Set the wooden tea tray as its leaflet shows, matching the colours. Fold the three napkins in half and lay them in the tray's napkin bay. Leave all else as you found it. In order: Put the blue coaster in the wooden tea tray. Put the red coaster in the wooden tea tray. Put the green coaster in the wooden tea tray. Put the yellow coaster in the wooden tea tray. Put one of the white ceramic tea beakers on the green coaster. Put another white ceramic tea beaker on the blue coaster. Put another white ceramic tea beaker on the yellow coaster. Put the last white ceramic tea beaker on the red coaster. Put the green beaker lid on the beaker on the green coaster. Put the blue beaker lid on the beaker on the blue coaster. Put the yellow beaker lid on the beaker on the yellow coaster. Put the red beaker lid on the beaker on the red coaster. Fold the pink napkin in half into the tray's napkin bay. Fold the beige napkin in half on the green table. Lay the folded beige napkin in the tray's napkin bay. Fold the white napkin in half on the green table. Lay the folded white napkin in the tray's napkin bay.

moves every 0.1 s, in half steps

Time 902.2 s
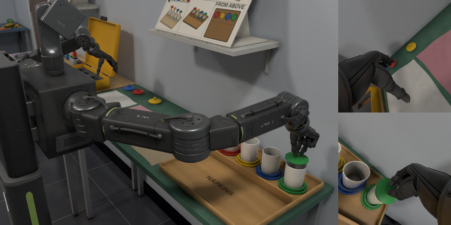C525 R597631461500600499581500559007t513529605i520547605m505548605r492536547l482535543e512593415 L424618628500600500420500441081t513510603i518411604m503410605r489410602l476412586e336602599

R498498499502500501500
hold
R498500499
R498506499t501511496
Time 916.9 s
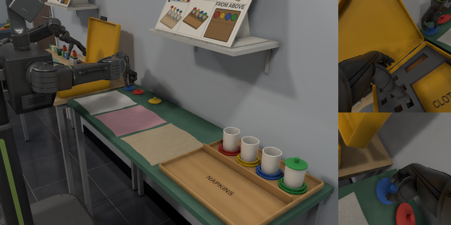C525 R441657691500600500544500590025t513520604i520557606m505558605r492534555l482533550e433604594 L365618710500600500419500441081t513510603i518411604m503410605r489410602l476412586e278602682

Rt500504500i500494500m500495500
Rt500504500i500494500m500495500
Rt500504500i500494500m500495500
Rt500504500i500494500m500495500
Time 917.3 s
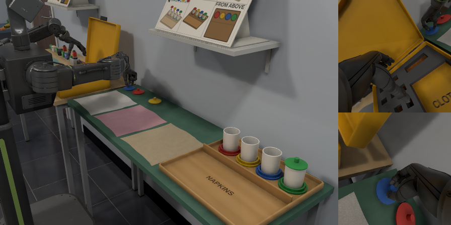C525 R441657691500600500544500590015t513524605i520550606m505553605r492534555l482533550e433604594 L365618710500600500419500441081t513510603i518411604m503410605r489410602l476412586e278602682

Rt500505500i500494500m500495500
Rt500505500i500493500m500495500
Rt499500500i500498499m500494500
Rt500504499i499496499m500498499
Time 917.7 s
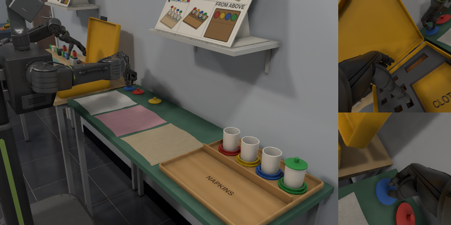C525 R441656691500600500544500590008t513526605i521546607m505548606r492534555l482533550e433604594 L365618710500600500419500441081t513510603i518411604m503410605r489410602l476412586e278602682

Rt501509497i499495498m500497498r500500499l500500499
Rt501512496r500500497l500500498
Rt501511497i499495498l501500498
Ri498494498m499495498l501500498
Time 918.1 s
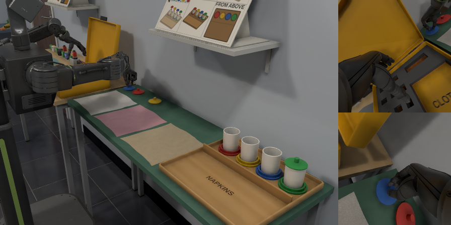C525 R441656691500600500544500590007t513527604i521545606m506548606r492534553l482533549e433604594 L365618710500600500419500441081t513510603i518411604m503410605r489410602l476412586e278602682

Rr500500498l501500498
Rr500500498l500500498
hold
Rt502511497r500500498l500500498
Rr500500498
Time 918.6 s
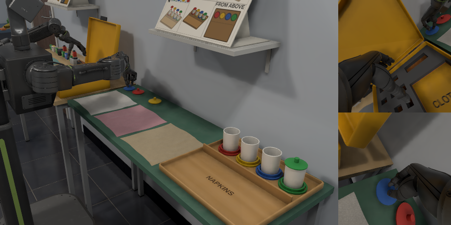C525 R441657691500600500544500590006t512527605i520545606m505548606r492534550l482533546e433604594 L365618710500600500419500441081t513510603i518411604m503410605r489410602l476412586e278602682

R499492497t502512497l500500498
R499484497r499501498
R497474497m500495497l500501498
R497468497i498493497m500494497
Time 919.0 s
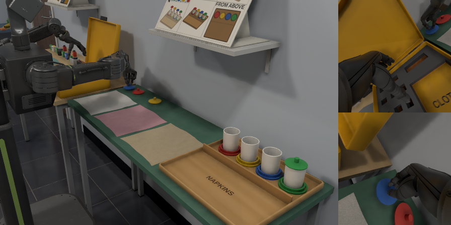C525 R441655691500600500544500590006t513528605i520545606m505548606r492535548l482533544e434604594 L365619710500600500419500441081t513510603i518411604m503410605r489410602l476412586e278602682

R500464496r500501499
R501464492t501512496l500501499
R506466487500502500500r500501499
R509470480500504500500t502513496
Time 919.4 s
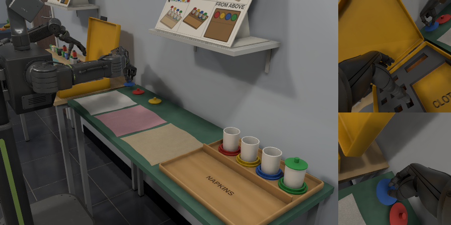C525 R441650690500600500544500590006t512528605i520545606m505548605r492535547l482535543e435601593 L365618710500600500419500441081t513510603i518411604m503410605r489410602l476412586e278602682

R517472466500508500500
R528474447500512500500e545476458
R538476429499514502500
R546476415499516502500
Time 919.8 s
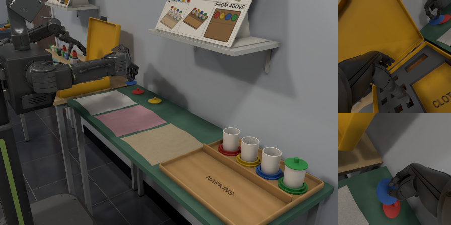C525 R445646684500600500549500587006t513528605i520545606m505548605r492536547l482535543e441598587 L365618710500600500419500441081t513510603i518411604m503410605r489410602l476412586e278602682

R551476409499518502500
R553476405500520500500
R553476405500520500500e550478422
R553476405497520501500
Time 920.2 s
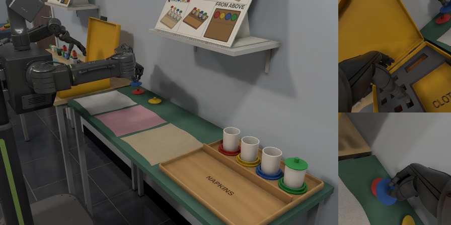C525 R454641668500600501558499581006t513528605i520545606m505548605r492536547l482535543e451595575 L365619710500600500419500441081t513510603i518411604m503410605r489410602l476412586e277602681

R553476405497518501500
R554476403497518501500
R554476403500518500500
R554476403500520500500
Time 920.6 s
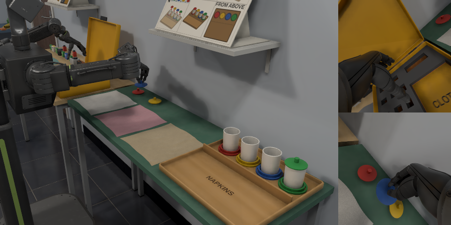C525 R463638653500600501566500575006t513528605i520545606m505548605r492536547l482535543e457592561 L365618710500600500419500441081t513510603i518411604m503410605r489410602l476412586e277602681

R554476403500520500500e522482420
R554476403497520501500
R553476405497518501500
R553478405497518501500e509474421
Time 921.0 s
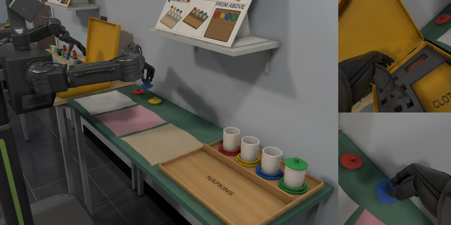C525 R471634638500600500574500567006t513528605i520545606m505548605r492536547l482535543e461590548 L365618710500600500419500441081t513510603i518411604m503410605r489410602l476412586e277602681

R551478409499518502500e505470425
R545480417500518500500e501474433
R540482430500514500500e500484441
R530486448500510500500
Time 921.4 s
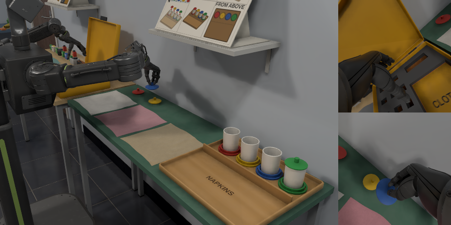C525 R478632627500600501579500561006t513528605i520545606m505548605r492536547l482535543e461586536 L365618710500600500419500441081t513510603i518411604m503410605r489410602l476412586e277602681

R519490462
R510494478498504499500
hold
hold
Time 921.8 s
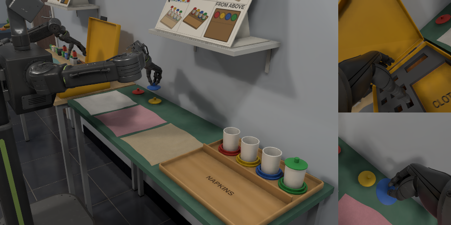C525 R480631623500600500581500559006t513528605i520545606m505548605r492536547l482535543e461585532 L365618710500600500419500441081t513510603i518411604m503410605r489410602l476412586e277602682

hold
hold
B500498500
B500489500
B500477500
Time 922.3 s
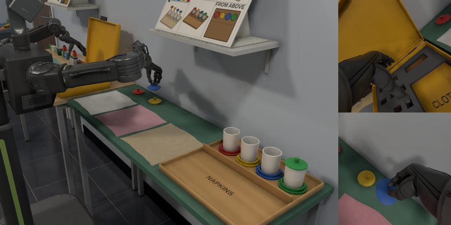C525 R481630622500600499581500559006t513528605i520545606m505548605r492536547l482535543e462585531 L366619709500600499419500441081t513510603i518411604m503410605r489410602l476412586e279602680

Rt501514496 B500465500
B500454499
R502498495502500501500 B501446499
B501440500
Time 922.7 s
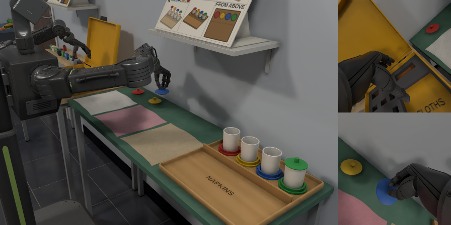C525 R492631606500600500581500558006t512528605i520545606m505548605r492536547l482535543e473585515 L377618693500600500419500441081t513510603i518411604m503410605r489410602l476412586e290602665

B501436500
B500434499
R499498497 B500436499
B500439500
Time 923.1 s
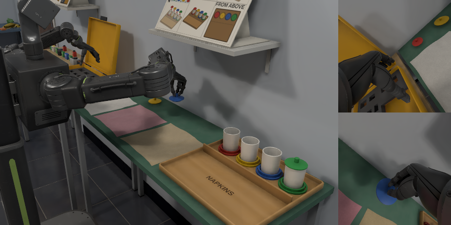C525 R509630583500600500581500558006t512528605i520545606m505548605r492536547l482535543e489585493 L394618671500600500419500442081t513510603i518411604m503410605r489410602l476412586e306602643

B501445500
B501453500
B500464499
B500475499
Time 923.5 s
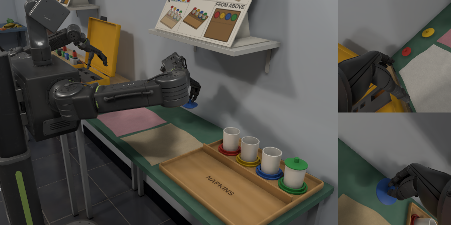C525 R522631566500600500581500558006t512528605i520545606m505548605r492536547l482535543e502585476 L407618654500600500419500442081t513510603i518411604m503410605r489410602l476412586e319602626

B500487500
hold
hold
hold
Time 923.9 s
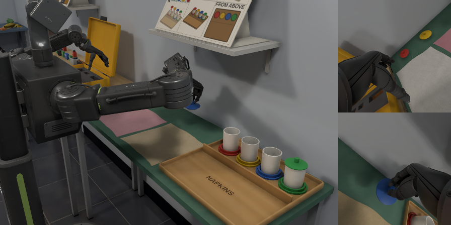C525 R523630564500600500581500558006t512528605i520545606m505548605r492536547l482535543e504585474 L408619652500600500419500442081t513510603i518411604m503410605r489410602l476412586e320602624

hold
hold
hold
hold
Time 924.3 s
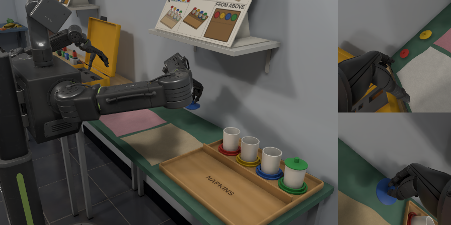C525 R523630564500600500581500558006t512528605i520545606m505548605r492536547l482535543e503585474 L408618652500600500419500442081t513510603i518411604m503410605r489410602l476412586e320602624

R499498497
R505498489
R513498480t502514495m500493497
R525498463
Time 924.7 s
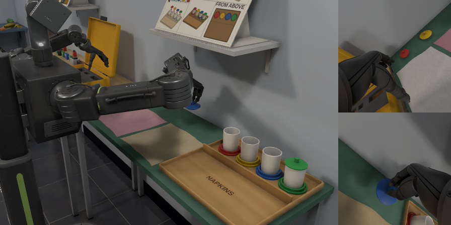C525 R524630563500600500581500558006t512528605i520545606m505548605r492536547l482535543e503585473 L408618652500600500419500442081t513510603i518411604m503410605r489410602l476412586e320602624

R533500449
R545500432
R553500423
R559498415
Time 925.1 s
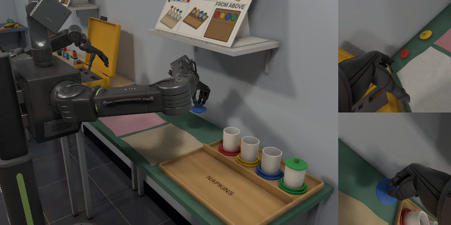C525 R530630554500600500581500558006t513528605i520545606m506548606r492536547l482535543e503587464 L408618652500600500419500442081t513510603i518411604m503410605r489410602l476412586e320602624

R560498413e486506433
R561500411
R563500412
R563500410
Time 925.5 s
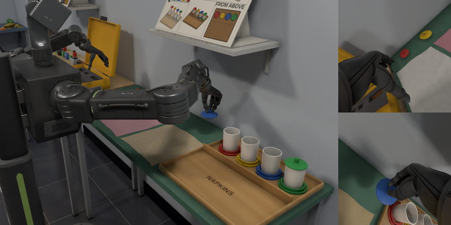C525 R539630542500600500581500558006t513528605i520545606m506548606r492536547l482535543e500589453 L408618652500600500419500442081t513510603i518411604m503410605r489410602l476412586e320602624

R563498410
R561498411
R561498411
R561500411
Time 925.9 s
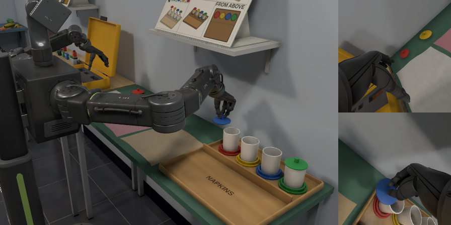C525 R549630528500600500581500558006t512528605i520545606m506548606r492536547l482535543e497591445 L408618652500600500419500442081t513510603i518411604m503410605r489410602l476412586e320602624

R563500412
R563500412e486504472
R563498412e488502477
R561498411e492502483
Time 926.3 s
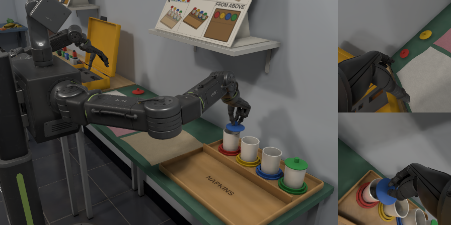C525 R561631513500600500581500559006t512528605i520545606m506548606r492536547l482535543e495592440 L408618652500600500419500442081t513510603i518411604m503410605r489410602l476412586e320602624

R561498411e491504485
R561498411e495502491
R563498412
R563498412499500497500
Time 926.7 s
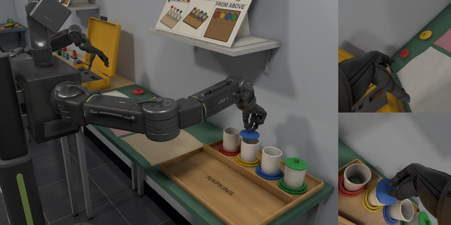C525 R570631500500600500581500558006t512528605i520545606m506548606r492536547l482535543e494592438 L408618652500600500419500442081t513510603i518411604m503410605r489410602l476412586e320602624

R560498413t503514495i499494498m499492496
R554498421
R546500431
R537498446
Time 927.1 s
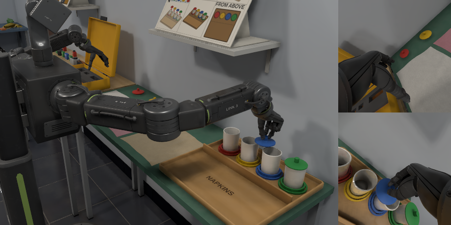C525 R579631487500600500581500559006t514529604i521546606m505548605r492536547l482535543e495593440 L408618651500600500419500442081t513510603i518411604m503410605r489410602l476412586e320602624

R527498459
R516498474
hold
hold
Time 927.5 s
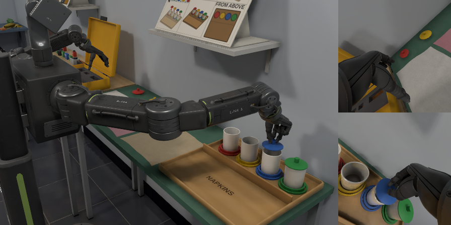C525 R584631480500600500581500559005t514529604i521546606m505548605r492536547l482535543e496593441 L408618652500600500419500442081t513510603i518411604m503410605r489410602l476412586e320602624

Rt501513496i498492497
R498498499500500500500
hold
hold
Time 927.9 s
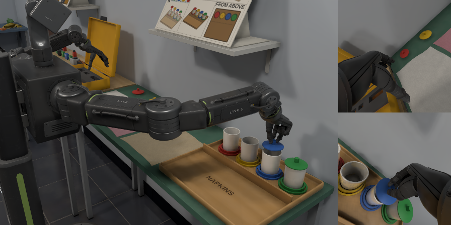C525 R584631480500600500581500559005t514528605i521545606m505548605r492536547l482535543e496593442 L408618652500600500419500442081t513510603i518411604m503410605r489410602l476412586e320602624

R498504499
R498508499
R498512499
R497514501
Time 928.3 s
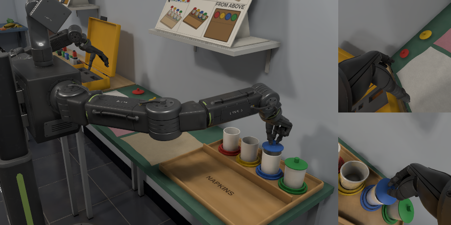C525 R584632480500600500581500559005t514528605i521545606m505548605r492536547l482535543e496594442 L408618652500600500419500442081t513510603i518411604m503410605r489410602l476412586e320602624

R496514500
R496512500
R498510499
R498508499
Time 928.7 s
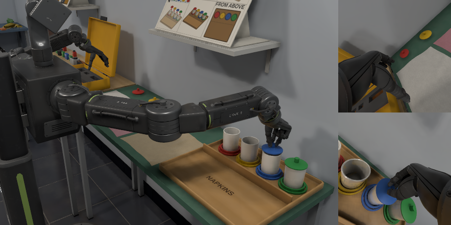C525 R584634480500600500581500559005t514528605i521545606m505548605r492536547l482535543e496594441 L408618652500600500419500442081t513510603i518411604m503410605r489410602l476412586e320602624

R498508499
R498508499
R498506499
Rt500513495
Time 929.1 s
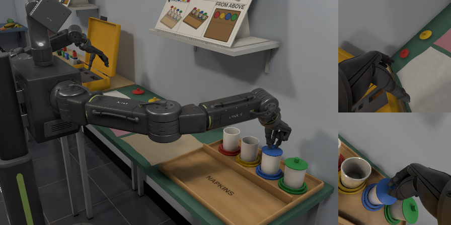C525 R584636480500600500581500559005t514528605i521545606m505548605r492536547l482535543e496595441 L408618652500600500419500442081t513510603i518411604m503410605r489410602l476412586e320602624

hold
hold
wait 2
R496498500
R495498502
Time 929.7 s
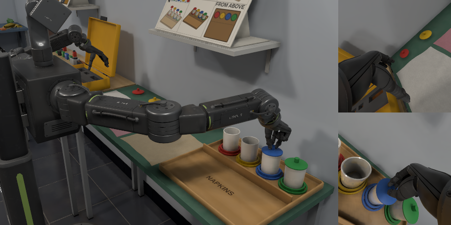C525 R584636480500600500581500559005t513528604i521544606m505548605r492536547l482535543e496595441 L408618652500600500419500442081t513510603i518411604m503410605r489410602l476412586e320602624

hold
hold
R498498499
hold
hold
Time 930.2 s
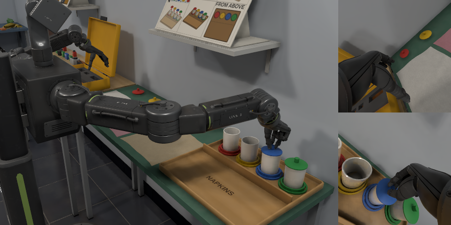C525 R584636481500600500581500559005t513528604i521544606m505548605r492536547l482535543e496595441 L408618652500600500419500442081t513510603i518411604m503410605r489410602l476412586e320602624

Rt501507498i499497499m500496498
Rt500500501i500499500m500499500
Rt500499500i500501500m500501500
Rt500499500i500502500m500502500
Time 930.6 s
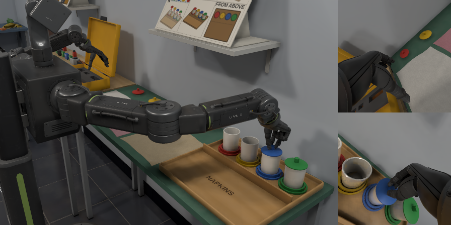C525 R584636481500600500581500559008t513526605i521545606m505548606r492536547l482535543e496595441 L408618652500600500419500442081t513510603i518411604m503410605r489410602l476412586e320602624

Rt500499499i500503500m500503500
Rt500498500i500503500m500503500
Rt500492500i500513500m500509500r500500502l500499503
Rt500488500i499515500m500513500r500499503
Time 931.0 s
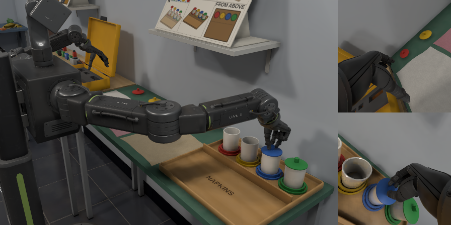C525 R584636481500600500581500559015t513524605i521550606m505553606r492536547l482535543e496595441 L408618652500600500419500442081t513510603i518411604m503410605r489410602l476412586e320602624

Rt500491500i499513500r500498506l500498505
Rt500496500m500506500l500499502
Rr500500503
Rr500500503l501500501
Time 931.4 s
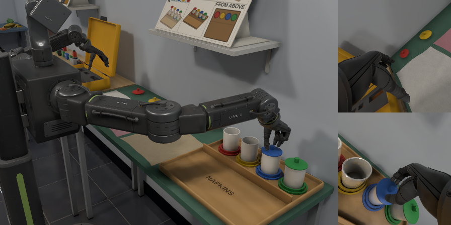C525 R584636481500600500581500559035t513515605i520563606m505563606r492534553l482533547e496595441 L408618652500600500419500442081t513510603i518411604m503410605r489410602l476412586e320602624

Rr500500502l501501502
hold
Rr500500501l500500501
Rl500500501
hold
Rl500500501
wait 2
R498488499l500499500
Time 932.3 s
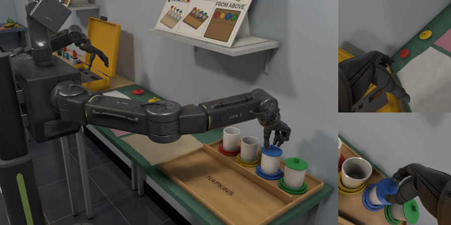C525 R584636481500600500581500559035t513516605i520563606m505563606r492534555l482533550e496595441 L408618652500600500419500442081t513510603i518411604m503410605r489410602l476412586e320602624

R498478499
R498468499499500502500
R495466502
R486470516
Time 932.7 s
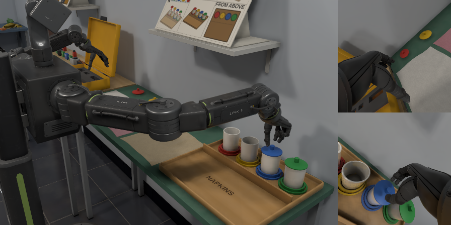C525 R584632481500600500581500559035t513516605i520563606m505563606r492534555l482533550e496594442 L408618652500600500419500442081t513510603i518411604m503410605r489410602l476412586e320602624

R476480531e496488494
R460490550e491490485
R449496567e488494482
R438498582e489494484
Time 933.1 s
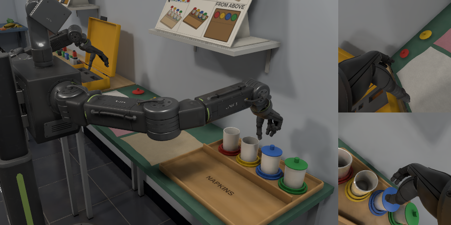C525 R578630489500600499581501558035t513516605i520563606m505563606r492534555l482533550e495592440 L408618652500600500419500442081t513510603i518411604m503410605r489410602l476412586e320602624

R432500590
R429500593
R428500595
R428500595
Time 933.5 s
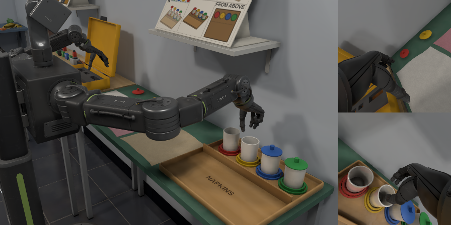C525 R567630504500600499581501558035t513516605i520563606m505563606r492534555l482533550e494592438 L408618652500600500419500442081t513510603i518411604m503410605r489410602l476412586e320602624

R427500597
R427500597
R428500595e516490533
R428500595e515486535
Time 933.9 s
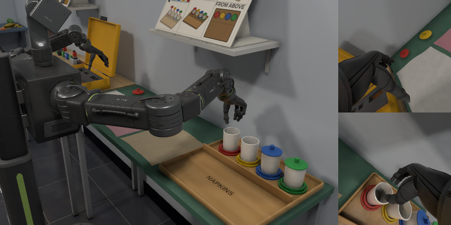C525 R557630518500600499581501558035t513516605i520563606m505563606r492534555l482533550e496591442 L408618652500600500419500442081t513510603i518411604m503410605r489410602l476412586e320602624

R428500595
R428500595
R428502595
R428502595
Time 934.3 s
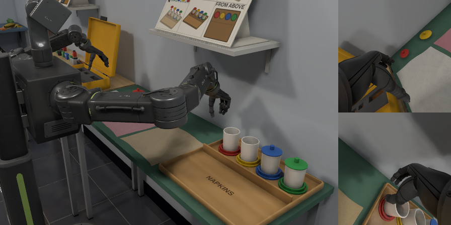C525 R544631535500600499581501558035t513516605i520563606m505563606r492534555l482533550e499589449 L408618652500600500419500442081t513510603i518411604m503410605r489410602l476412586e320602624

R428502595
R429500591e518486569
R433500588e515486570
R440500578e512488567
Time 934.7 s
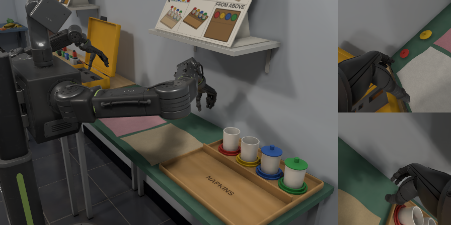C525 R533631550500600499581501558035t513516605i520563606m505563606r492534555l482533550e502587460 L408618652500600500419500442081t513510603i518411604m503410605r489410602l476412586e320602624

R449500567e509492559
R460500550e506494546
R471500535e503496532
R482498521
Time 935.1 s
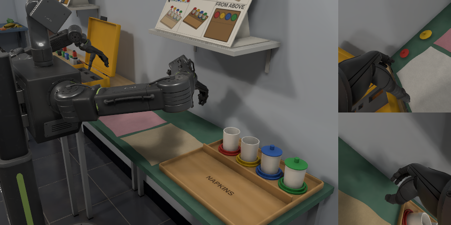C525 R527631558500600499581501558035t513516605i520563606m505563606r492534555l482533550e503586468 L408619652500600500419500442081t513510603i518411604m503410605r489410602l476412586e320602624

R490498509
R495498502
hold
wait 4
R502500496
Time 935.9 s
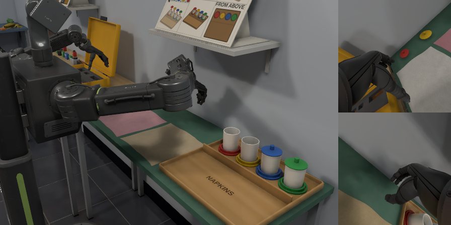C525 R526631560499600499581501559035t513516605i520563606m505563606r492534555l482533550e503586469 L408618652500600500419500442081t513510603i518411604m503410605r489410602l476412586e320602624

hold
hold
hold
hold
B500504500
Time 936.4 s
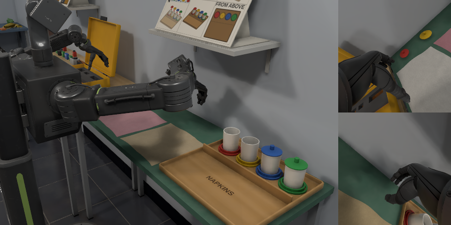C525 R527631559499600499581501559035t513516605i520563606m505563606r492534555l482533550e503586469 L408618652500600500419500442081t513510603i518411604m503410605r489410602l476412586e320602624

B500516501
B499531502
B499540503
B499540503
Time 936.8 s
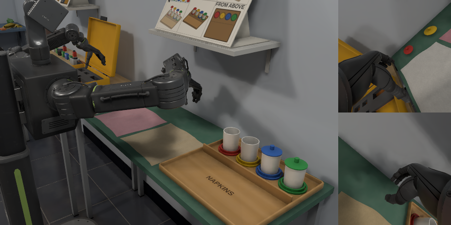C525 R520631569499600500581501559035t513516605i520563606m505563606r492534555l482533550e497586479 L401618660500600500419500441081t513510603i518411604m503410605r489410602l476412586e313602632

B499530503
R504500491502500501500 B499515501
hold
hold
